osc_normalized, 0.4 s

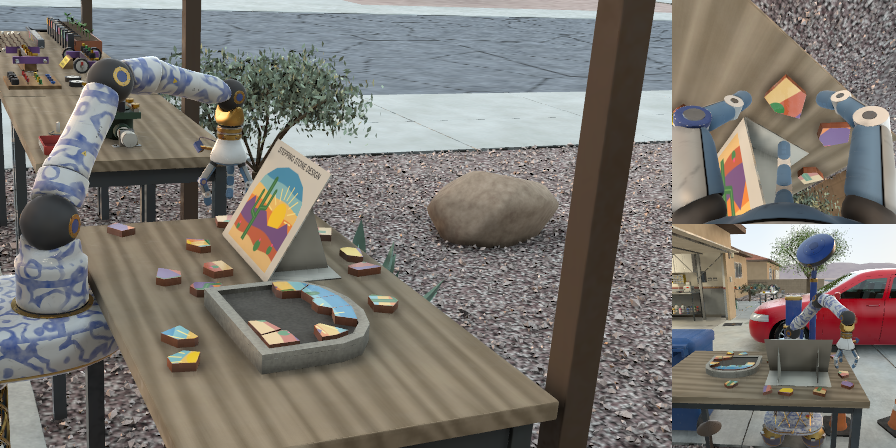R 510 285 68, -1 -2 -100, 99 12 -1, 82, tips 0 -49 146, 42 24 147, -43 25 146. Base. Camera -161 -1830 709, 40 87 -30, 92 -40 6

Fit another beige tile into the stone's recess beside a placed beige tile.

[0.014, 0.006, -0.028, 0.008, -0.001, 0.001, -0.16, 0.000, 0.000, 0.000, 0.000, 0.000, 0.000, 0.000, 0.000, 0.000, 0.000, 0.000, 0.000]
